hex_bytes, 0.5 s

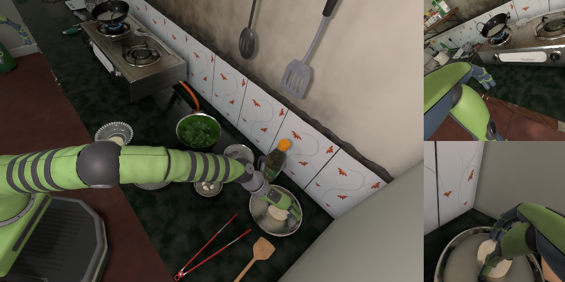R 296 753 304, 36 93 7, 74 -23 -63, 55, tips 15 6 146, 23 75 143, 6 78 143. L -693 483 762, 0 100 0, -12 0 -99, 118, tips 15 27 141, 23 -110 144, 6 -110 144. Camera 780, 5 78 62, 100 -7 0

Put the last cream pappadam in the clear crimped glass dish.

7FF7F57E17337EA7BC8B7800800800800800800800800800800800800800800800000800800800800800800800800800
